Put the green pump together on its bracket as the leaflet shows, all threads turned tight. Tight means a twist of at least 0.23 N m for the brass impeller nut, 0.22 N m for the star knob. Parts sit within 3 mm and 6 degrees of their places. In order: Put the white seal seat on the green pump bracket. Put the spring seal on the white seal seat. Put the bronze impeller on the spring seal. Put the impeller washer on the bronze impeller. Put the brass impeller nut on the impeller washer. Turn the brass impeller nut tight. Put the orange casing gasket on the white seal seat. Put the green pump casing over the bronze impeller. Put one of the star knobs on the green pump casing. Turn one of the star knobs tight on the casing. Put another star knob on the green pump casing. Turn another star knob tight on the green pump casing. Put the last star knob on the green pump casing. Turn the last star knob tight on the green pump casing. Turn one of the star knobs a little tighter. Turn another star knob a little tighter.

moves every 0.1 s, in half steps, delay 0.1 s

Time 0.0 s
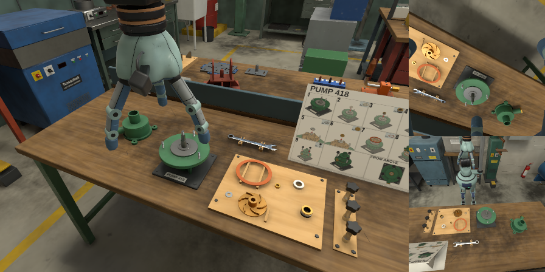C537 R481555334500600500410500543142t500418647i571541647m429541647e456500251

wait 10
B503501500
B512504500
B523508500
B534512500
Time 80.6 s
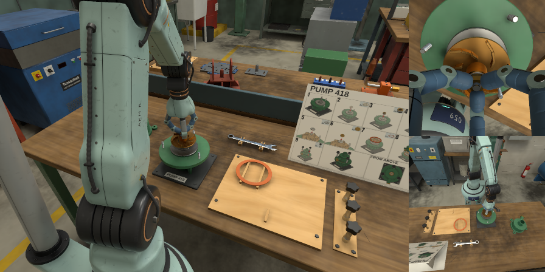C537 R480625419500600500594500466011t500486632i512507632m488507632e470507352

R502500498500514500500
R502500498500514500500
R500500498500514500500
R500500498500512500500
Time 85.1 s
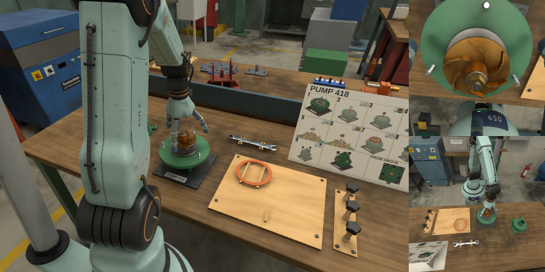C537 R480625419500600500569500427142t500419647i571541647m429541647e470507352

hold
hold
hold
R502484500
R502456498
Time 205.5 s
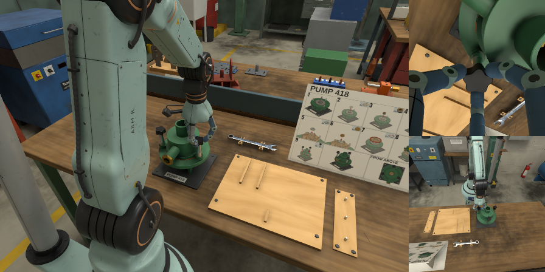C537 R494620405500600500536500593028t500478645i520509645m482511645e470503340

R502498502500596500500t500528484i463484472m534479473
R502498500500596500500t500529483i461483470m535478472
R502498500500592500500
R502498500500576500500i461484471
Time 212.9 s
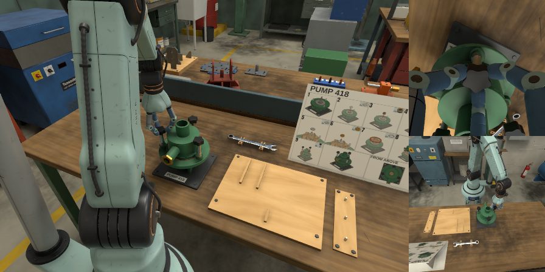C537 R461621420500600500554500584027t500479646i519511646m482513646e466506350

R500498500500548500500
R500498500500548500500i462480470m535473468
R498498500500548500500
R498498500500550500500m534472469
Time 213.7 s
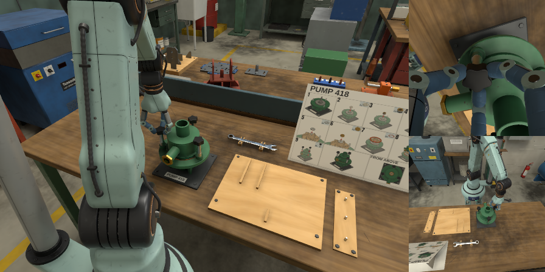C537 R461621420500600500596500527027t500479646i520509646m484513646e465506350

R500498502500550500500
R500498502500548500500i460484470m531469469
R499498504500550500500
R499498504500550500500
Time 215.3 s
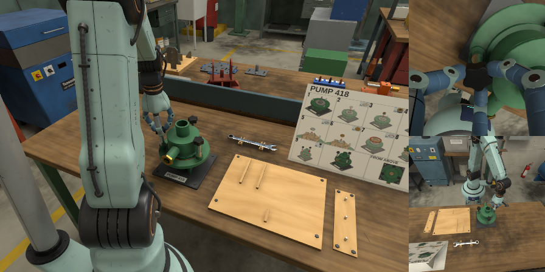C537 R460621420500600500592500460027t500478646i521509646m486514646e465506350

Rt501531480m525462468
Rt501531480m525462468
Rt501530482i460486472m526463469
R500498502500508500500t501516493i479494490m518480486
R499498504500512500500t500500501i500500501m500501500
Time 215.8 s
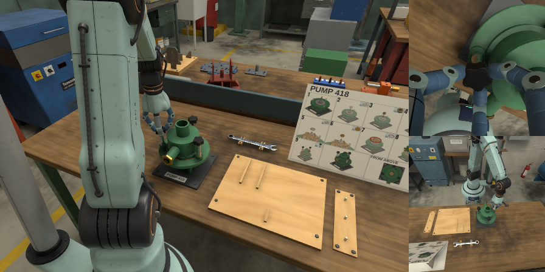C537 R460621420500600500592500462026t500478645i519511646m486513646e466506350

R499498506t500498500i502501500m498501500
R501498506500506500500t500496500i503502500m495501500
Rt500494499i504503499m492500499
Rt500494500m491500500
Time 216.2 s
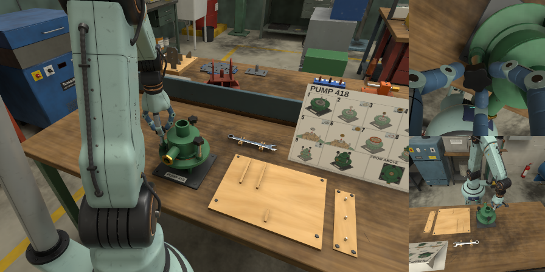C537 R460620420500600500590500457035t500474646i522513646m482517646e466506350

Rt500497500i503502500m492499500
Rt500500501m496498501
R500482500500496500500
R502456500500490500500
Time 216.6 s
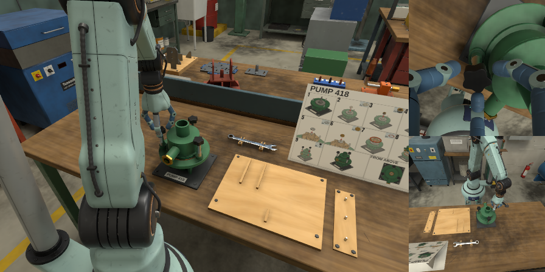C537 R460620420500600500590500457044t500470646i525515646m474516646e466506350

R510440504500466500500
R519438509500434500500m501500500
R531452519500414498500
R543472525500408498500
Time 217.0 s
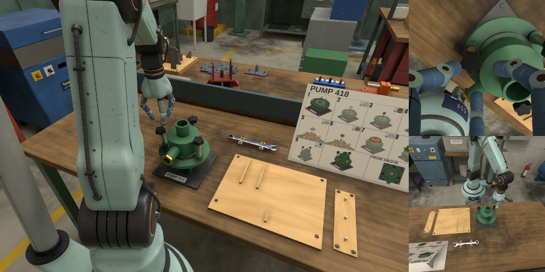C537 R463607422500600501600500492043t500471647i526515646m474515647e466504345

R548488528498408500500
R548496528500406500500
R550502530500404498500
R550504528500404498500
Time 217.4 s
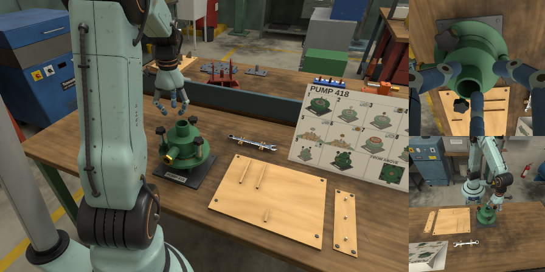C537 R474605428499600500581500559043t500471647i526515646m475515647e468505348

R548510528500406500500
R548516528500406498500
R541530525500406498500
R531548521500408498500
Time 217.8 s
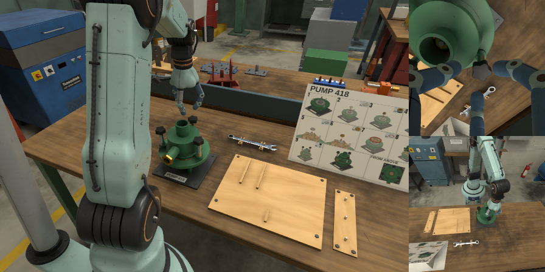C537 R484607434500600500530500595043t500471647i526515646m475515647e471508355

R522558514500428500500
R509554506502462500500
R502536500502486498500
R498516498
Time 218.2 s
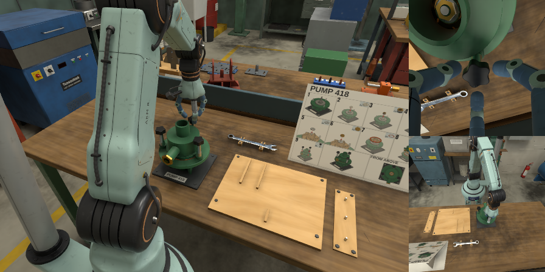C537 R488618437499600500480500598043t500471647i526515646m475515647e473512362

R498502500500498500500
R500500500
hold
Rt500502500m501499500
R500500500500506500500t500506500i496498500m504497500
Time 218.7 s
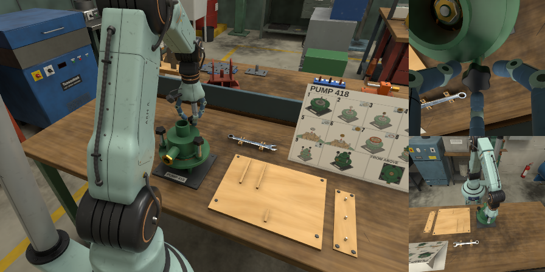C537 R488620437500600500477500597043t500471647i526515646m475515647e473513363

R500500500500516500500m504497500
R500500500500516500500t500506500i496498500m504497500
Rt500506500i496498500m505497500
R500500500500506500500t500506500i496498500m501500500
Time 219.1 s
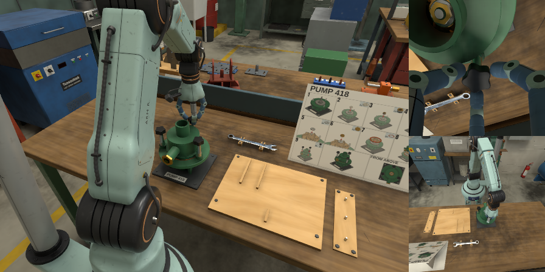C537 R488620437500600500485500599034t500477647i522513646m478513647e473513363

R500500500500510500500t500507497i492495497m509495496
R500500500500526500500t500519489i477486486m524485485
R500500500500548500500t500529482i466480475m535479474
R500500500500566500500t500523487i472484482m528482481
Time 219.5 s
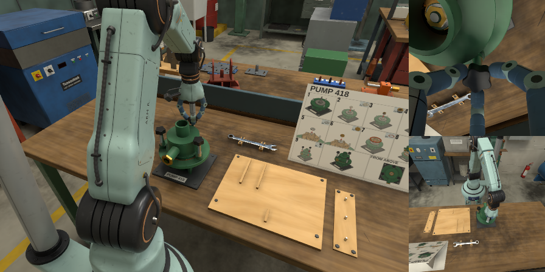C537 R488620437500600500496500600029t500479647i521512646m480512646e473513363

R500498500500578500500m527482482
R500498500500580500500i472484482m526481482
R500498502500582500500t500524487i471484481m527481481
R500498502500574500500
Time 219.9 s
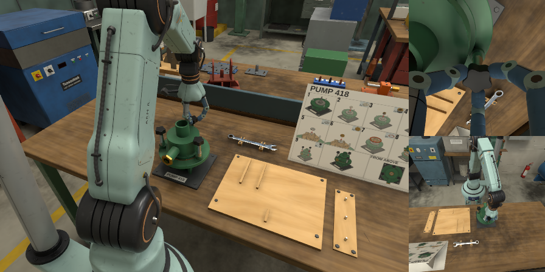C537 R488621437500600500549500587028t500480646i521511646m482513646e473513363

R500498500502560500500t500525486i470484480m528480480
R500498500502550500500t500528483i466482476m531478476
R500498502500546500500t500531481i463480472m534476472
R500498502500546500500t500531480i462480471m535475471
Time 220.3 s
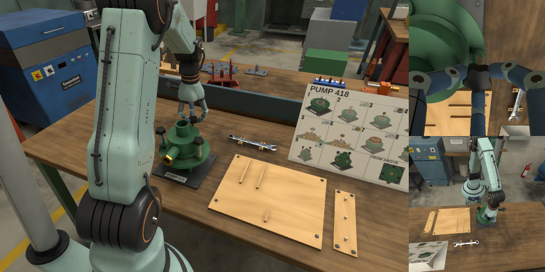C537 R488621436500600500584500555028t500480646i520511646m482513646e473513363

R500498502500546500500
R500498502500548500500m534475471
R502498502502548500500
R502496502502538500500i461482471m532473471
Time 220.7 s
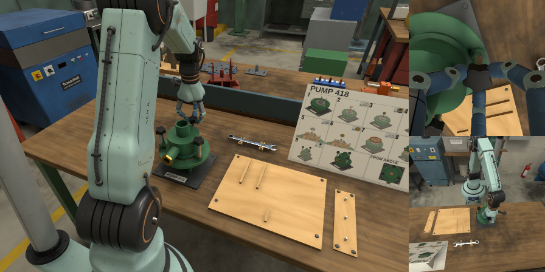C537 R488621436500600500598500522027t500480646i521510645m483514646e473513363

R502496502500526500500
R501498504500520500500
R501498504500518500500i460484471m530471472
R502496502502516500500
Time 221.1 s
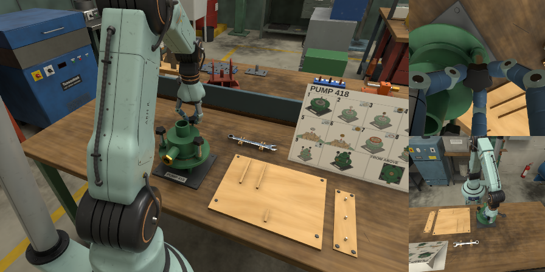C537 R488621436500600500600500501027t500480646i522509645m484514645e473513363

R502496502502516500500
R501498504500514500500
Ri459485471m529470472
hold
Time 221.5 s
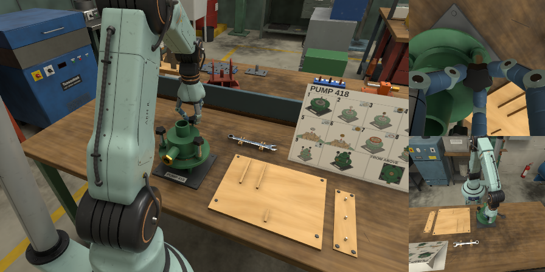C537 R488621436500600500600500490027t500480646i521509645m484514645e474513363

hold
R500500500500500500500t501532480i459485471m528469472
hold
hold
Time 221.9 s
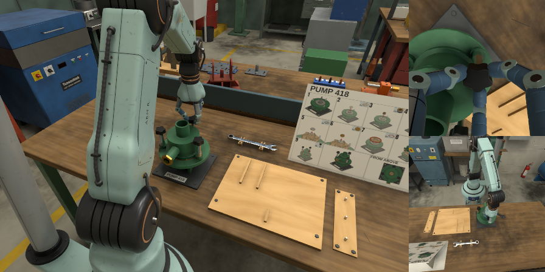C537 R488621436500600500600500490027t500480646i521510645m484514645e474513363

Rt501532480i460485471m528468472
Rt501526485i467485478m525473477
R502498502t500511495i486494494m511490494
R501496504500504500500t500499500i501500500m499500500
Rt500497500i502501500m497501500
Rt500496500i504502500m496502500
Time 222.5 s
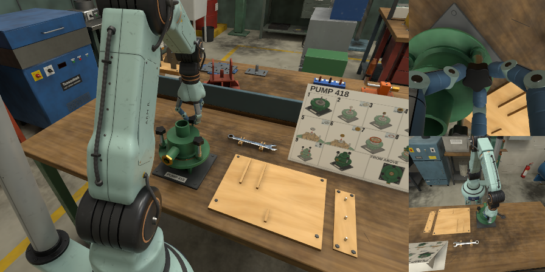C537 R488621436499600500600501490029t500478646i521511646m483514646e474513363

Rt500484500i514509501m486506500
Rt500481500i513508501m481507500
Rt500487499i509506500m486504500
Rt500496500i503503500m494501500
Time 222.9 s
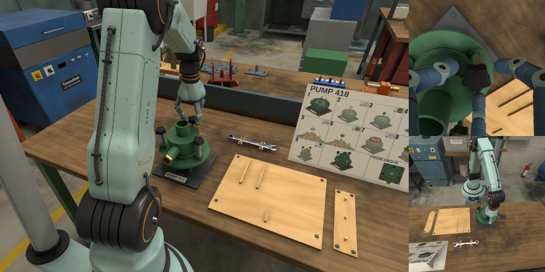C537 R488620437499600500599501489056t500463647i532517647m471519646e474513363

hold
R500496500
R500476500
R500452498
